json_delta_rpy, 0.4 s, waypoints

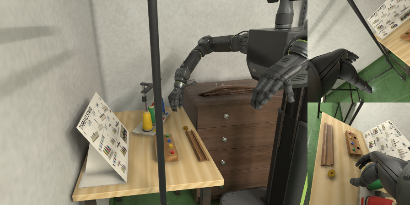R 454 -248 123, -2 1 -100, 71 71 -1, 36, tips 13 15 105, 20 63 105, 5 63 106, -9 34 56, -18 33 49. L 370 422 397, 0 0 -100, -100 0 0, 81, tips 13 10 103, 18 -89 104, 3 -90 105, -11 -90 102, -24 -88 86. Base. Camera 725 894 605, -11 -93 -35, -99 14 -6

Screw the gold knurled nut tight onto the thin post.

{"right": {"position": {"x": -36.6, "y": 34.4, "z": -84.7}, "rotation": {"roll": -0.3, "pitch": -1.1, "yaw": -3.2}, "thumb": {"thumb_x": 0.1, "thumb_y": 0.4, "thumb_z": 0.0}, "ring": {"ring_x": 0.0, "ring_y": -0.1, "ring_z": 0.0}, "little": {"little_x": 0.4, "little_y": 0.1, "little_z": -0.4}}, "left": {"position": {"x": 0.2, "y": -0.1, "z": 0.0}}, "base": {"forward": 0.1, "left": 0.1, "turn_left": 0.0}}
